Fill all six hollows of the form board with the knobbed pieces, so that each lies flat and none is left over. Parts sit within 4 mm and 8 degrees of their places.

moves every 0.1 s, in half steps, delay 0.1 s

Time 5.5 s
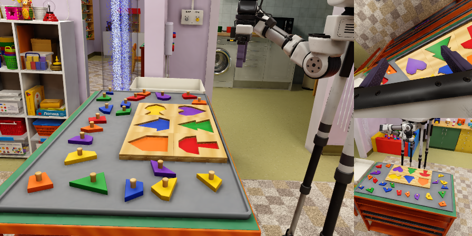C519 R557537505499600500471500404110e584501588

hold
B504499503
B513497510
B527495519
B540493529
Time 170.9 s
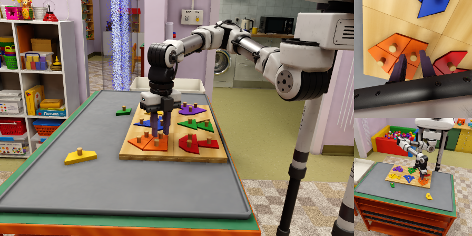C519 R490580452499600501585500552028e545513522

R424470453499506499500
R410484447500508500500
R406496442500508500500
R405500441500508500500
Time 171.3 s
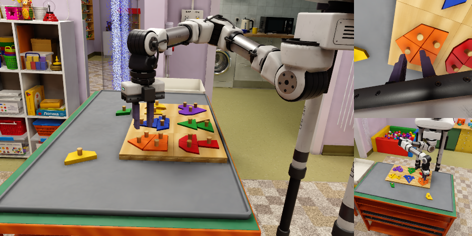C519 R476574444500600501588500548028e533511514

R405504441500508500500
R403506442500508503500e429518424
R409512445500508503500e436524425
R414518448500508503500
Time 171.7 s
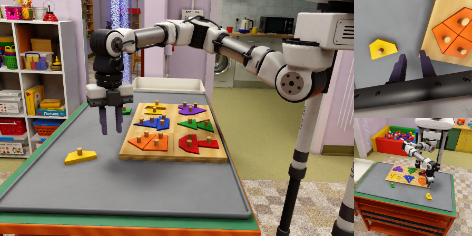C519 R456574432500600501590500543028e517513498

R429518459501506501500
R452516471
R474512486499502501500
R489506494
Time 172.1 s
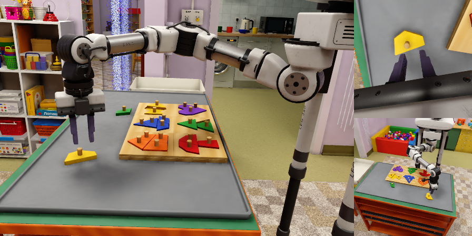C519 R442578423501600501592499539028e507517485

R497502500
hold
hold
R494518514
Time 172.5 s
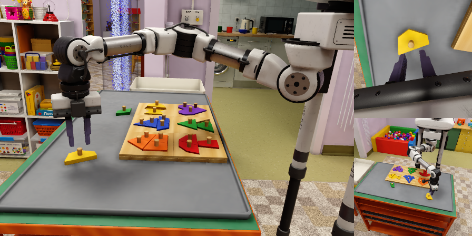C519 R441578422500600500592500539028e507518484

R489534526
R489544524
R495538510
R499524501
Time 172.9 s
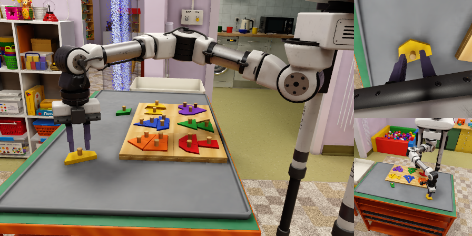C519 R439585426500600500592500539028e507521486

hold
hold
R500500500501500501472
hold
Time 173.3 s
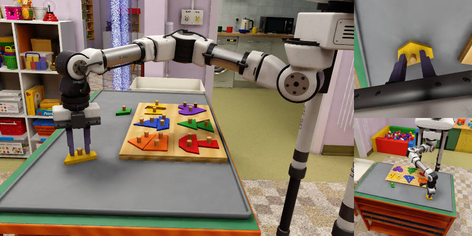C519 R439587426499600500592500539028e507523486

hold
hold
hold
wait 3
R503474503500492500500
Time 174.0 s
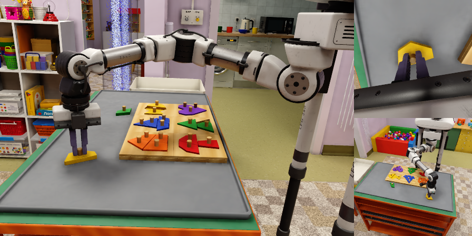C519 R439587426499600500592501539012e507522486

R505450512500484500500
R515440537500468500500
R527448565499454499500
R535464585500444497500
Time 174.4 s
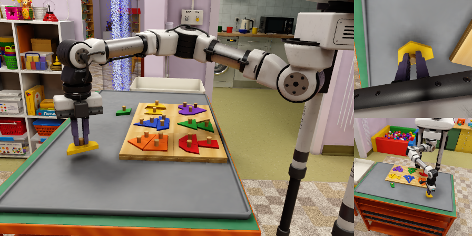C519 R441578431499600501584501554012e511517492

R539478592501440499500
R541486595500436500500
R541490598500434500500
R541492598500432500500
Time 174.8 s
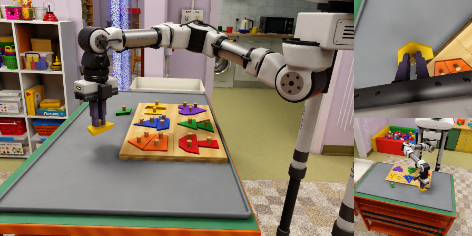C519 R450573451499600500553500585012e524517507

R541496598501430499500
R540498596500430497500e563518556
R541498595500430497500e566522554
R541498595500430500500
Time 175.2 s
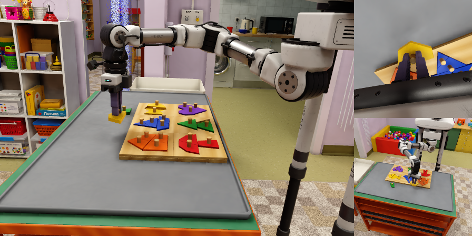C519 R458572471500600500506500600012e537520519

R540500596500430500500
R540500596500430500500
R540502596500430500500
R541502598501432499500
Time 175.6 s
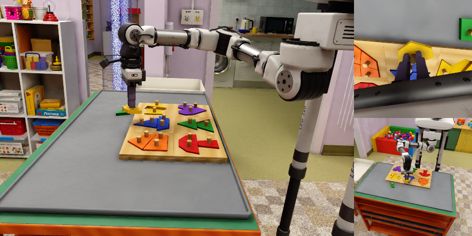C519 R467572491499600500457499590012e552523528

R541504598501434499500
R540506596500436500500
R541510595500438500500
R538520588500444500500
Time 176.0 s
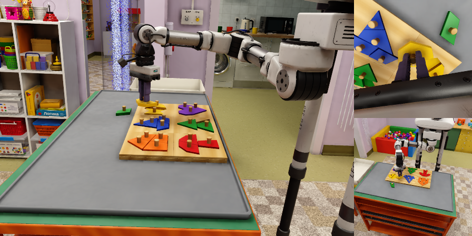C519 R475573509500600501424499565012e562525532

R530528573501454499500
R519530545501472499500
R508528520500488500500
R501518504
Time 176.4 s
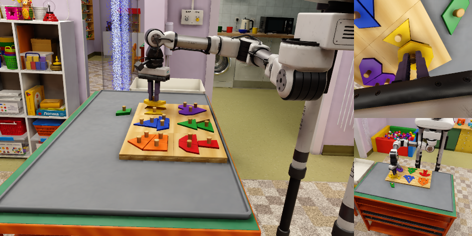C519 R482579525500600501407500537012e572530534

hold
hold
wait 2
R500502500
R500506500
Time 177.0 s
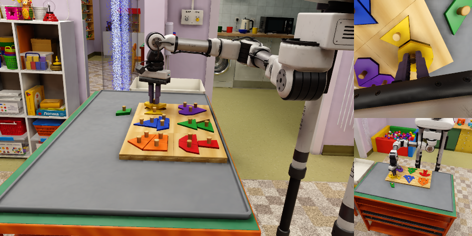C519 R482580525500600500407500536012e572531534

R500508500
R500510500
R500510500
R500510500
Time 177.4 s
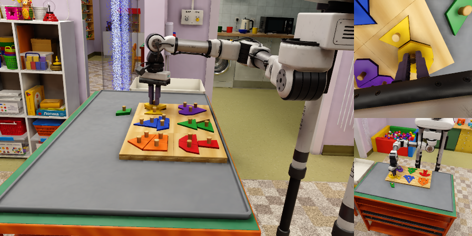C519 R482582525500600500407500536012e572532534

R500510500
R500510500
R500510500
hold
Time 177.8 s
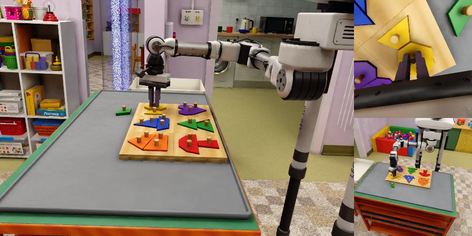C519 R482584525500600500407500536012e572533534

hold
hold
R500500500500502500515
hold
hold
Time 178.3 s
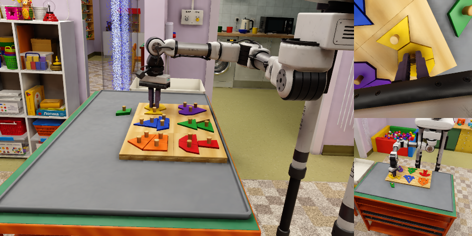C519 R482585525500600500407500537012e572533535

hold
hold
hold
R500488500500498500500
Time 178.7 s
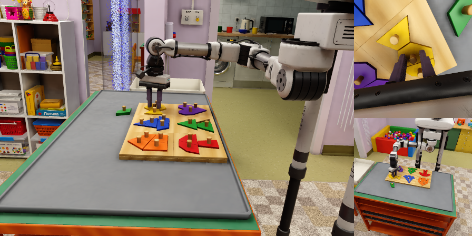C519 R482585525500600500407500537027e572533534

R497468500
R483456499500498500500
R460460498500496500500
R435474497500494500500
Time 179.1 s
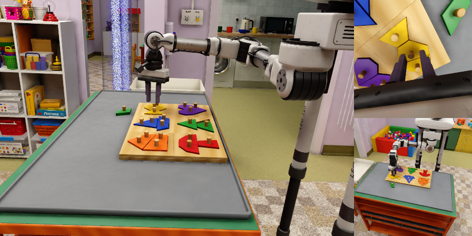C519 R480578525500600500407500536027e570530534

R417488498500492500500
R411498498500492500500
R417506498501492501500
R434512499
